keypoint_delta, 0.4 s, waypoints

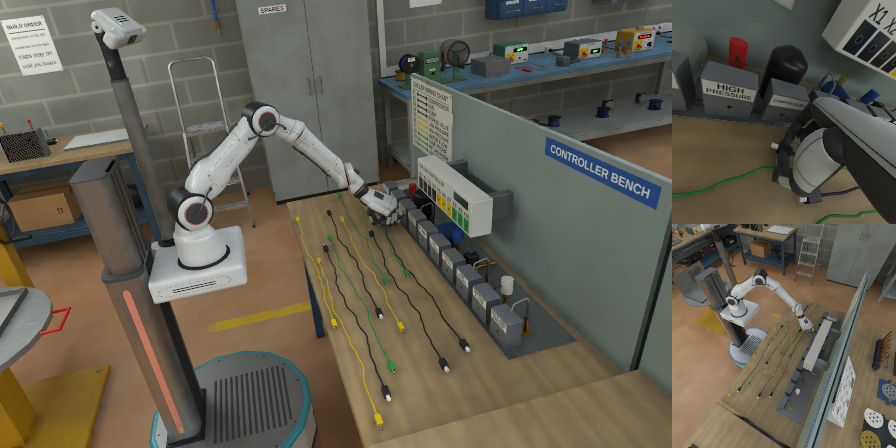R 107 908 1639, 4 99 16, 97 0 -24, 2, tips 24 50 154, 26 82 157, 10 65 88, -15 62 78, -32 60 71. Base. Camera 912, -5 47 88, 99 11 0

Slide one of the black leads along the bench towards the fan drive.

R481494567497499498490499508t502512495i502488494m499499501r500500501l500500500 B500500500
